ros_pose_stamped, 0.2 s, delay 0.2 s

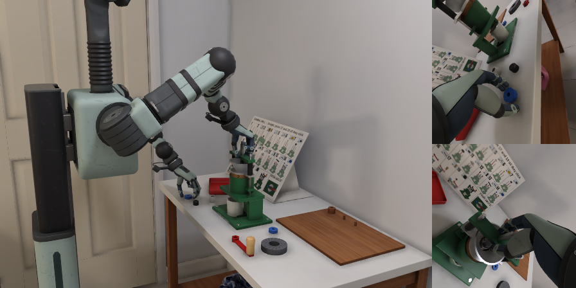R 514 15 228, -1 1 -100, 100 2 -1, 24, tips 13 20 105, 20 57 105, 5 57 106, -8 34 55. L 399 249 15, 4 -5 -100, -72 69 -6, 42, tips 12 -12 104, 20 -66 106, 5 -67 105, -8 -34 55. Base. Camera -131 -1227 609, 39 89 -24, 92 -40 0
right_pose: {position: {x: 0.5135, y: 0.0152, z: 0.2282}, orientation: {x: -0.702, y: -0.713, z: -0.002, w: 0.006}}
right_gripper: {position: 0.0239}
right_thumb: {thumb_x: 0.0128, thumb_y: 0.0204, thumb_z: 0.1048}
right_index: {index_x: 0.0198, index_y: 0.0567, index_z: 0.1054}
right_middle: {middle_x: 0.0054, middle_y: 0.0572, middle_z: 0.1058}
right_ring: {ring_x: -0.0084, ring_y: 0.0338, ring_z: 0.0555}
left_pose: {position: {x: 0.3985, y: 0.2488, z: 0.0153}, orientation: {x: -0.389, y: 0.921, z: -0.032, w: 0.006}}
left_gripper: {position: 0.0415}
left_thumb: {thumb_x: 0.0122, thumb_y: -0.0122, thumb_z: 0.1043}
left_index: {index_x: 0.0197, index_y: -0.0661, index_z: 0.1056}
left_middle: {middle_x: 0.0051, middle_y: -0.0665, middle_z: 0.1054}
left_ring: {ring_x: -0.0082, ring_y: -0.0338, ring_z: 0.0553}
base: {forward: 0.0000, left: 0.0000, turn_left: 0.000}

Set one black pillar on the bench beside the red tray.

right_pose: {position: {x: 0.5129, y: 0.0153, z: 0.2382}, orientation: {x: -0.701, y: -0.713, z: -0.002, w: 0.007}}
right_gripper: {position: 0.0063}
right_thumb: {thumb_x: 0.0149, thumb_y: 0.0397, thumb_z: 0.0985}
right_index: {index_x: 0.0189, index_y: 0.0488, index_z: 0.1024}
right_middle: {middle_x: 0.0047, middle_y: 0.0460, middle_z: 0.1014}
right_ring: {ring_x: -0.0084, ring_y: 0.0338, ring_z: 0.0525}
left_pose: {position: {x: 0.3982, y: 0.2492, z: 0.0262}, orientation: {x: -0.389, y: 0.921, z: -0.032, w: 0.006}}
left_gripper: {position: 0.0417}
left_thumb: {thumb_x: 0.0123, thumb_y: -0.0120, thumb_z: 0.1043}
left_index: {index_x: 0.0197, index_y: -0.0663, index_z: 0.1056}
left_middle: {middle_x: 0.0051, middle_y: -0.0666, middle_z: 0.1054}
left_ring: {ring_x: -0.0087, ring_y: -0.0343, ring_z: 0.0548}
